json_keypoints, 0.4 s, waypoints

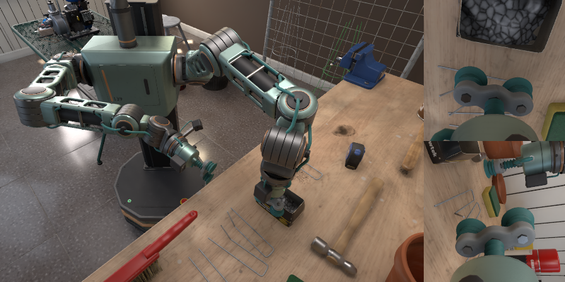R 569 315 111, 60 78 -20, 12 16 98, 40. L 633 452 82, 0 1 -100, 75 66 0, 40. Camera 977 326 614, -72 -2 -69, -2 100 0
{"right": {"points": [497.2, 221.6, 135.0, 565.4, 310.0, 81.7, 572.6, 319.5, 140.5]}, "left": {"points": [632.8, 451.1, 202.4, 655.3, 471.6, 82.6, 610.3, 431.9, 82.3]}}

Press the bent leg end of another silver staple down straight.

{"right": {"points": [497.4, 221.7, 134.9, 565.4, 310.2, 81.6, 572.7, 319.7, 140.4]}, "left": {"points": [682.8, 412.4, 180.5, 705.4, 432.5, 60.5, 660.8, 392.4, 60.4]}}
